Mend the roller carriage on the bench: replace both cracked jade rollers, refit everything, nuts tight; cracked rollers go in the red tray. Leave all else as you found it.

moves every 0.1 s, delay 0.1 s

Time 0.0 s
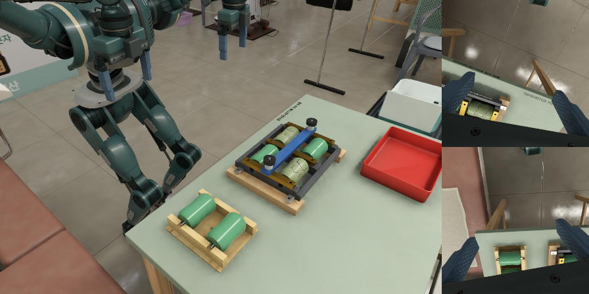C539 R448581414500600499552501586110e373525409 L511588481500600500552500585110e517543556

hold
B503500499
B511501497
B522502494
B532503490
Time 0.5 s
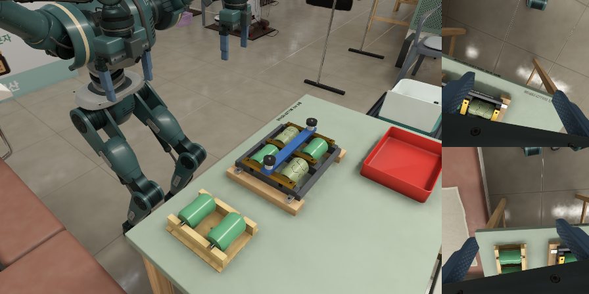C539 R450581412501600499552500585110e374525408 L513587479500600500553500585110e519543554

B542503487
B550504485
B556505484
B561505482
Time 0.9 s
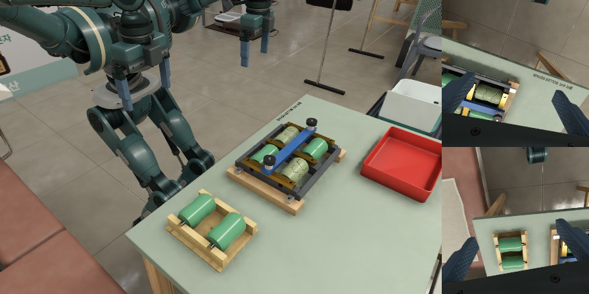C539 R463581401500600499556500583110e386525401 L529587466500600500556500583110e535543542

B564505481
B565505481
B564505481
B562504481
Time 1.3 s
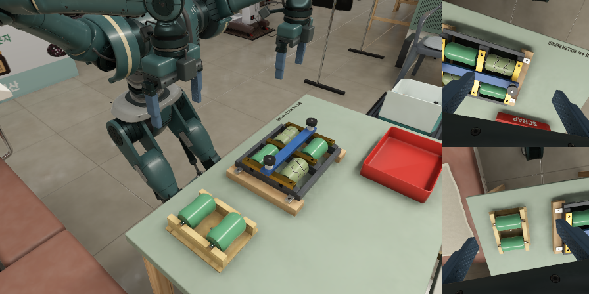C539 R481581385500600499561500580110e404525390 L551588446500600501561500579110e561543522

B557504482
B551504485
B544504487
B536503489
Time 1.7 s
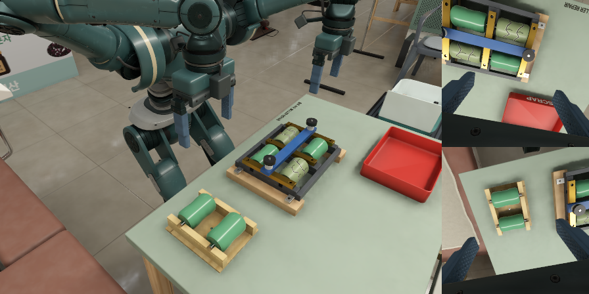C539 R496581370500600499565500576110e419525378 L569588427500600501565500576110e584543501

B527502492
B516501495
hold
hold
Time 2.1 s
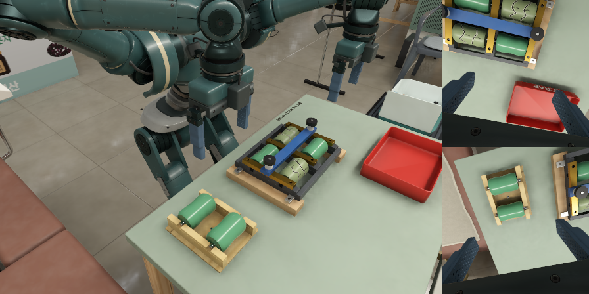C539 R502581363500600499566500575110e427525372 L576588418500600501567500575110e594543491

hold
hold
hold
hold
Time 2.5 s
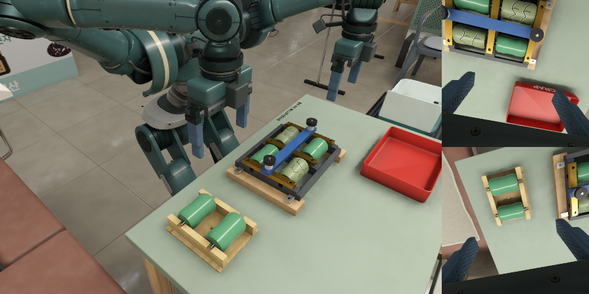C539 R502581363500600499566501575110e427525372 L576588419500600501567500575110e594543491

hold
R500497500 L500497500
R500490500e500491500 L500490500e500491500
R500482500e500482500 L500482500e500482500
R500477500e500478500 L500477500e500478500
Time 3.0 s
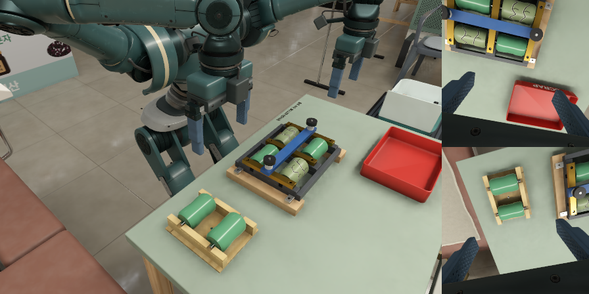C539 R502578363500600499566501575110e427523372 L576584419500600501567500575110e594541491

R500477500e500478501 L500478500e500478500
R500481500e500479500 L500481500e500480500
R500488500e500484499 L500488500e501485500
hold
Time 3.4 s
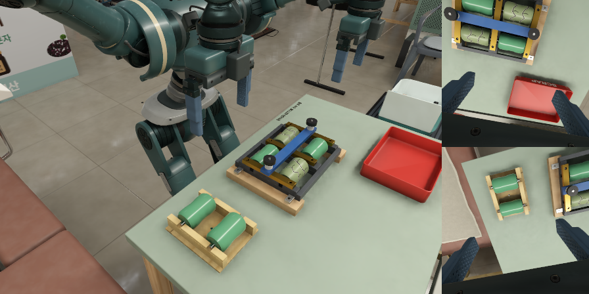C539 R502568363500600499566501575110e427514373 L576575419500600500567500575110e594531491

L500500500
hold
hold
hold
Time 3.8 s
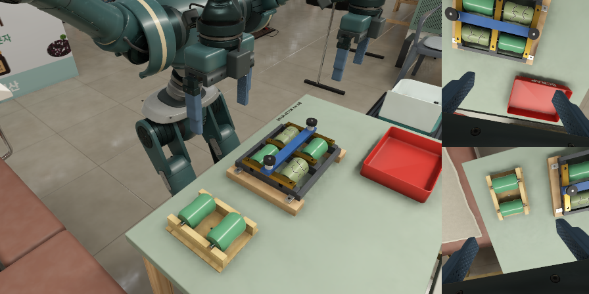C539 R502568363500600499566500575110e427512372 L576575419500600501566500575110e594530491

hold
R499500499500501500500
R495499497500504500500
R491499494500506499500
R488500492500508499500
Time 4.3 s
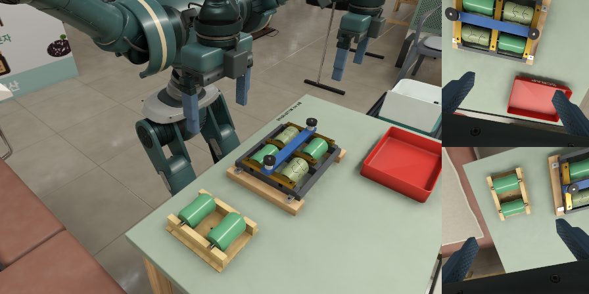C539 R500568362500600499569500572110e426512373 L576575419500600500567500575110e594530491

R485501491500511499500e484506503
R482501490501514498500e480508504
R479502489501516498500e478512503
R477505489502517498500e477516503
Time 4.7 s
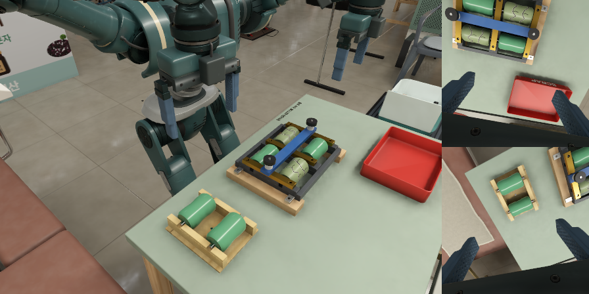C539 R493568358503600500581497558110e419516374 L576575419500600500567500575110e594530491

R477507490503518498500e476519503
R478509492504519497500e477523502
R479512494505520497500e478526501
R482516497506519498500e481530499
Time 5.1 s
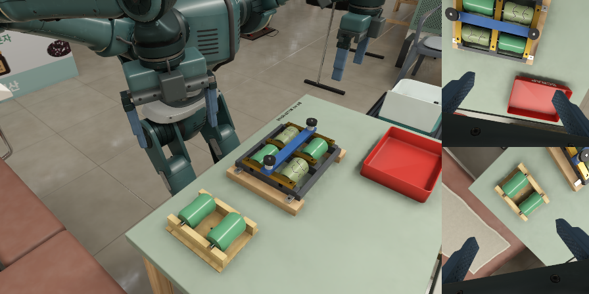C539 R482572354509600503594491532110e408525375 L576575419500600500567500575110e594530491

R487519500507518498500
R492520503508518498500e489535496
R498521506508516499500e494535494
R504522509508514500500e500536491
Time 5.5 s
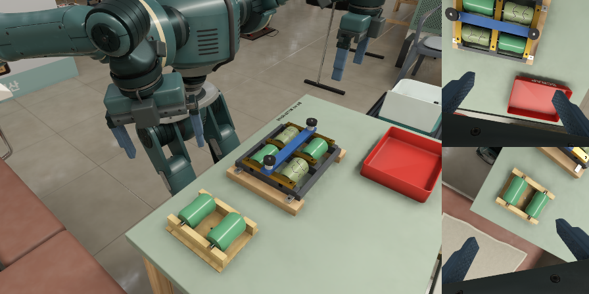C539 R477580354515598511599485503110e401540374 L576575419500600500567500575110e594530491

R510521511508512500500e505536489
R514519514507510501500
R519517516506508502500e517533486 Le500500501
R522514517505506502500e523528485
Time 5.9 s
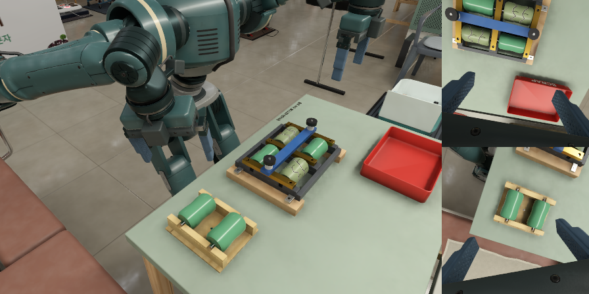C539 R482589360517597520598486484110e403555369 L576575419500600501567500575110e594530491

R527511519504505503500e528524483
R527509519502504504500e530518484
R525505519500503504500e530512486
R523502519498502505500e533508486
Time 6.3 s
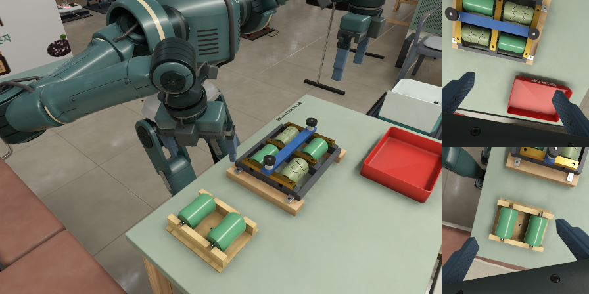C539 R494594367514596523597492476110e414566362 L576575419500600501567500575110e594530491

R522500517496501505500e533501487
R521499515495501504500e531498489
R518498514494501504500e528495491
R515497512493501504500e529492493
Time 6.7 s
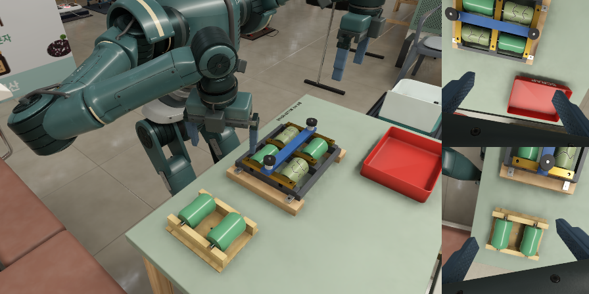C539 R503594375507598517597498474110e429567356 L576575419500600501566500575110e594530491

R513496511493501503500e526491495
R511497509493501503500e520491495
R509497507494501502500e519491497
R507497505495501501500e513492498
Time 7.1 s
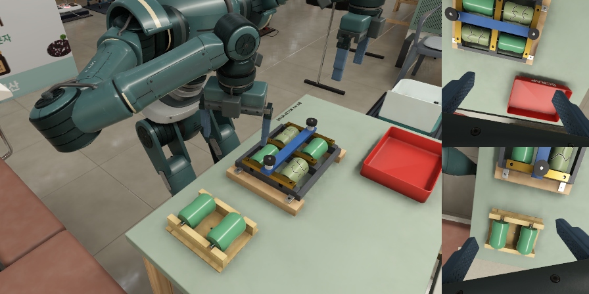C539 R509593379502600506596500472110e440563353 L576575419500600501566500575110e594530491

R505498503495500501500e511491499
R503499502497500501500
R502499501499500501500
R500499501499500500500
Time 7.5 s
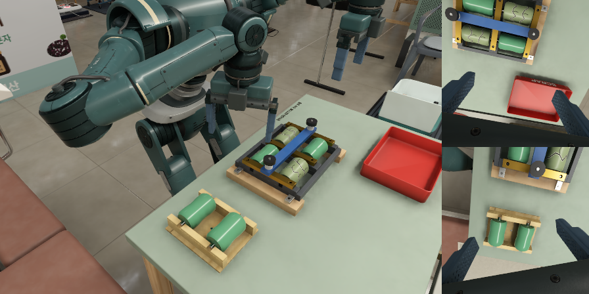C539 R511592380500600501596500472110e445560353 L576575419500600500567500575110e594529491

hold
R500500500
hold
R501501500500501500460 L500501500500500500460
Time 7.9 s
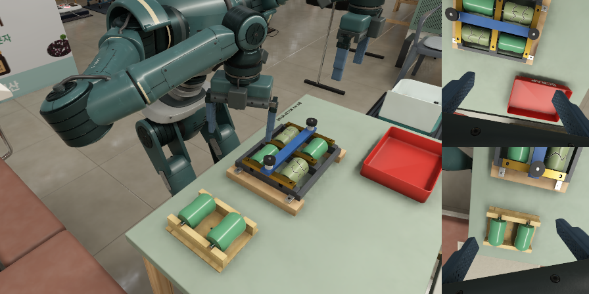C539 R511591381500600500596500472110e446560353 L576575419500600501567500575110e594530491

R504503503500508500460e504495500 L499505503500500500460
R508506506500516500460e505492499 L498512507500500500460
R512507508500528500460e511494499 L498523513500499500460
R513508508500539500460 L496533518500498500460
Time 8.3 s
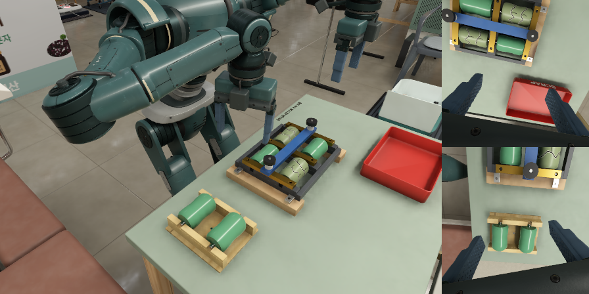C539 R513593382500600500589500455087e447559353 L575578421500600500566500575085e595531492

R514509509500544500465 L495539522500498500466
R514510510500545500500 L494541523500498500500
R514510510500545500500 L494539523500498500500
R514510510500545500500 L495535521500498500500
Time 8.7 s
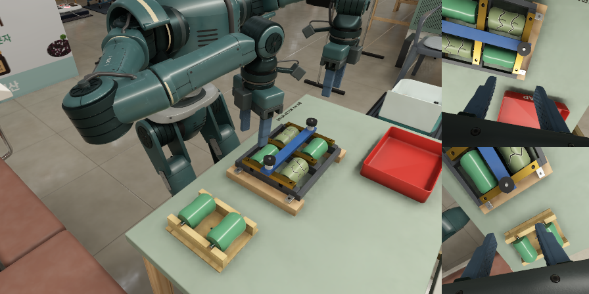C539 R520597386500600500542500409051e454559353 L573596431500600500564500577049e600538500

R514509510500545500500 L497527516500498500500e504509512
R514509509499544500500 L498519511
R514509509499544500500 L498511506
R513509509500545499500 L499506503
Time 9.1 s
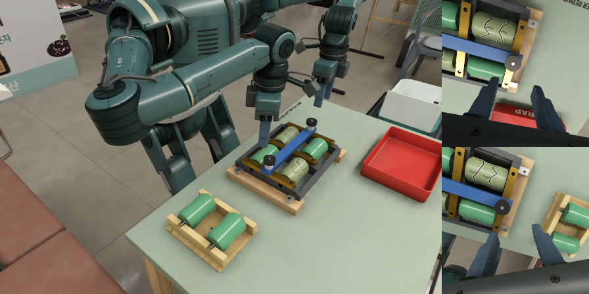C539 R526602390500600500476500403047e462560353 L571607437500600500562500578046e602543505

R512509509500545499500 L500502501
R511509508500544500500e513499503
R511508507500541500500e512499503
R510507506500537500500
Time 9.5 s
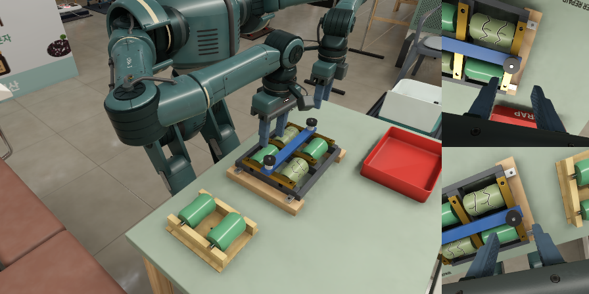C539 R532606394500600500420500440047e468561355 L571608438500600500562500578046e602544506

R507506505500525500500 L500500500
R504503503500512500500
R502501501
R500501501500501500500
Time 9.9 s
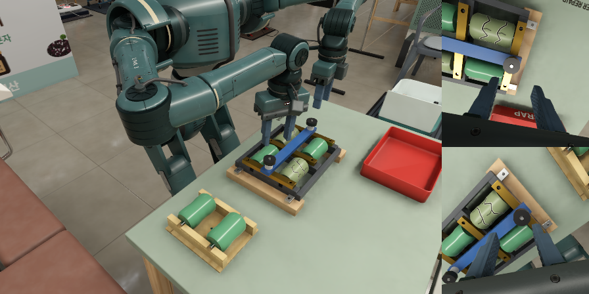C539 R535608396500600500405500468047e472562356 L571607438500600500562500578046e602544506

R500500500
R500500500
R500500500500501500500 L500501500500501500500
R498504499500508500500 L497505500500509500500
R496509497499517500500 L495511500500520500500
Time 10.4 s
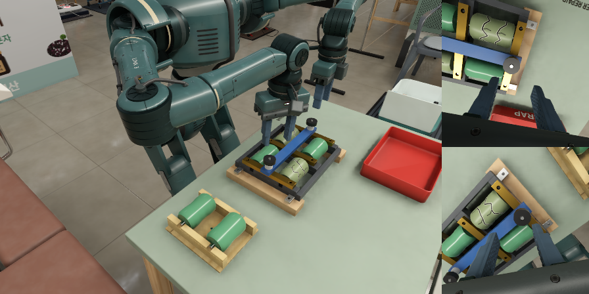C539 R535608396500600500405500469047e472562356 L571608438500600500563500578046e602544506

R494515496499527500500 L493516499500532500500
R493519496500535500500 L492520499500540500500
R495520497500539499500 L495522499500543500500e501509496
R498520499500539500500 L498522500500543500500
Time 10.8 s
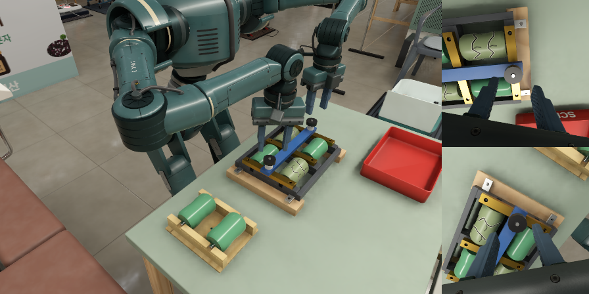C539 R532614394500600499400500508047e469566355 L568614438500600500590500543046e603548504

R499518500500535500500 L500519500500539500500
R500515500500528500500 L500517500500533500500
R500510500500519500500 L500511500500523500500
R500505500500511500500 L500506500500513500500
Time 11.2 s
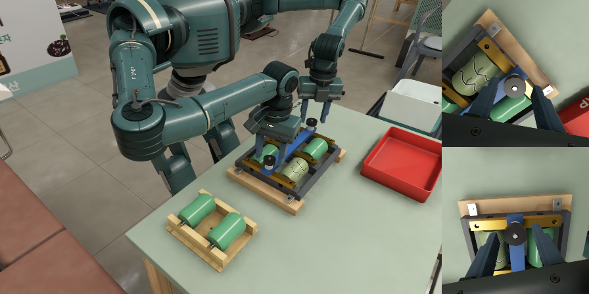C539 R532622394500600499418501557047e468570355 L568623438500600500599500485046e603552502

R500502500500505500500 L500503500500506500500
hold
hold
hold
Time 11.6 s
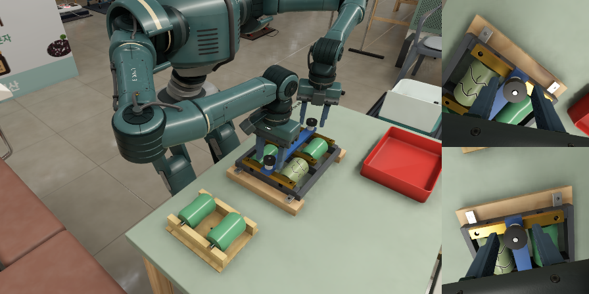C539 R532623394500600499424500565047e468571356 L568625438500600500596501472046e603553502

R500500500500498500477 L500499500500498500478
R500499499500493500500 L500499500500492500500
R500499499500474500500 L500499500500474500500
R500500500500456500500 L500500500500456500500
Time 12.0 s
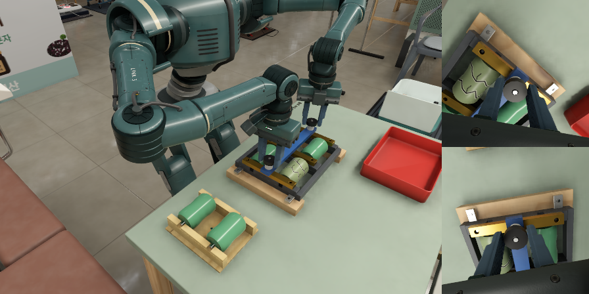C539 R532623394500600500418500557032e468571356 L568625438500600500599501483030e603553502

R501500500500448500500e500493499 L500500500500448500500e499498501
R500500500500446500500 L500500500500446500500
R500500500500446500493 L500500500500446500494
R500500500500446500504 L500500500500446500500
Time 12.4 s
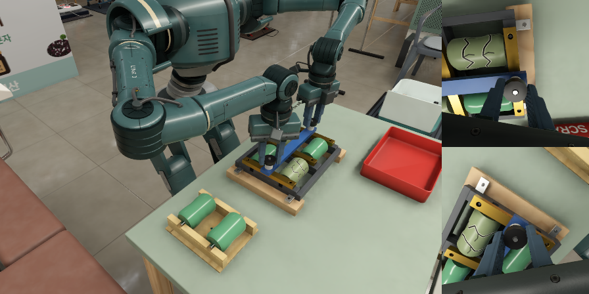C539 R532623394500600499402500482031e468569355 L567625438500600500582500558029e603553502

R500500500500445500500 L500500500500446500500
R500500500500445500500 L500500500500446500500e500498500
R500500499500446500500 L500500501500447500500
R499500499500446500500e499494499 L500500501500447500500
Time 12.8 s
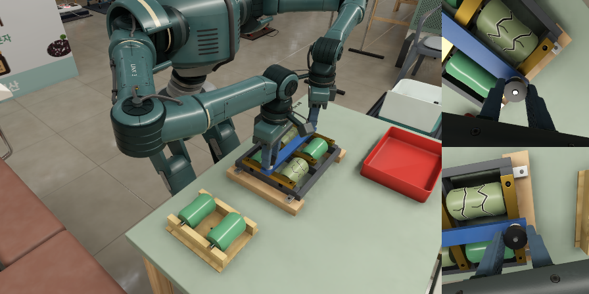C539 R532623394501600499448500415031e468568355 L567624438500600500513500599029e603554502

R499500499500446500500 L500500501500446500500
R499500499500446500500 L500500501500446500500
R499500499500446501500 L500500501500446500500
R499500499500446501500 L500500501500446500500e500499500
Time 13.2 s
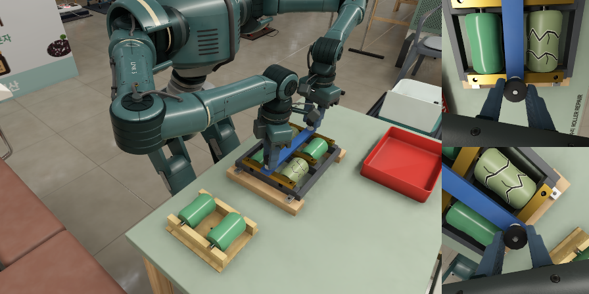C539 R532623394501600500527499404031e468566355 L567624438500600500436500577029e603554502

R499500499500446501500 L500500501500446500500
R499500498500446501500 L500500501500446500500
R499500498500446501500 L500500501500446500500
R499500498500446501500 L500500501500446500500e500500501
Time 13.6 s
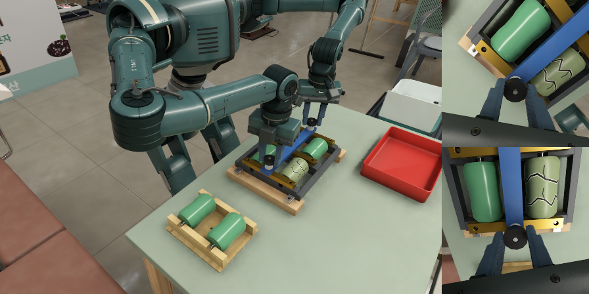C539 R532623394501600500589499455031e468565355 L568624438500600500400500505029e603555502

R500500498500447501500e502496500 L500500501500447500500
R500500498500447501500 L500500501500447500500
R500500498500446501500 L500500501500446500500
R500500498500446501500 L499500501500446500500
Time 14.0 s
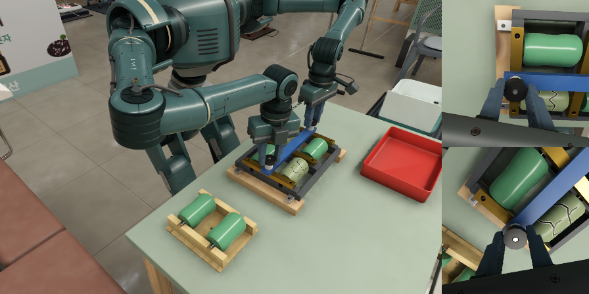C539 R532623394501600500594499535031e468563355 L568624438500600500428500431029e603555502

R500500498499446501500 L499500501500446500500e500499500
R500500498499446500500 L499500501499446500500
R500500498499446500500 L499500501499446500500
R501500498499446500500 L499500501499447500500
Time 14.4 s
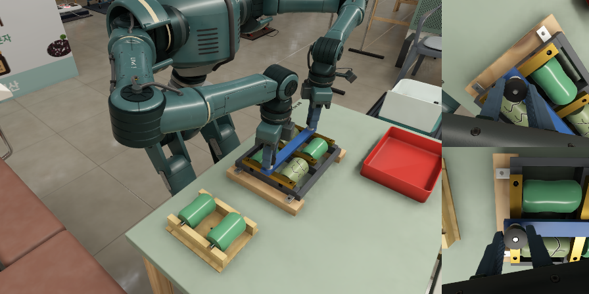C539 R532623394500600500537500593031e468562355 L568624438500600500502500400029e603555502

R501500498499446500500e502493500 L499500501499447500500e500500501
R501500498499450500500 L499500501499450500500
R501500499499469500500 L499500500500469500500
R501500499499489500500 L499500500500489500500
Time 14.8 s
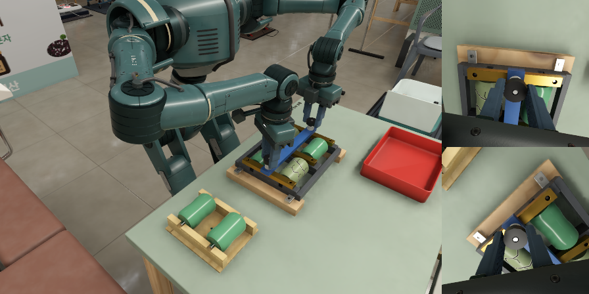C539 R532623394500600500464500593031e469561355 L568624438500600500570500428029e603556503

hold
hold
R500500499499503500510 L500500500500503500510
R500500499499508500508 L499500500500508500500
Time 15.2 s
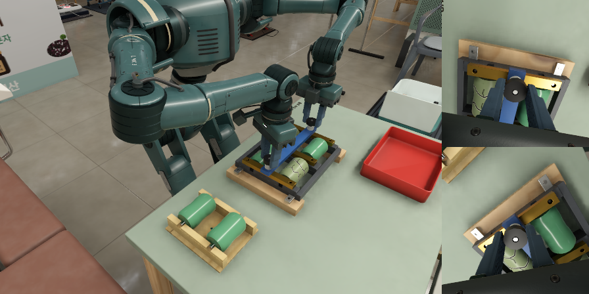C539 R532623394500600500460500592031e469561355 L568624438500600500573500431030e603556503

R500500499499526500500 L500500500500526500500
R500500499499545500500 L500500500500545500500
R500500499499553500500 L500500500500553500500e500496500
R501500500500554500500 L500500500500554500500
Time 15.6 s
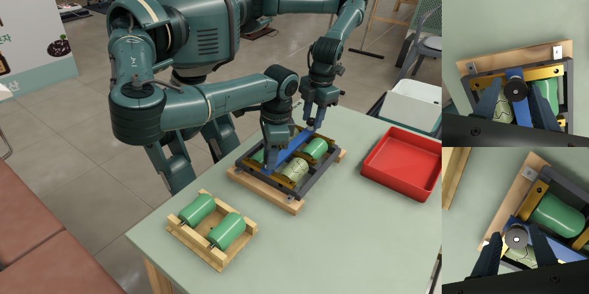C539 R531623394500600499507501600039e469561355 L567624438500600500532500405039e603556503

R500500501500554500500 L500500500500554500500
R500500501500554500500 L500500500500554500500
R500500500500554500500 L500500500500554500500
R500500500500555500500e499500500 L500500500500555500500e499497499
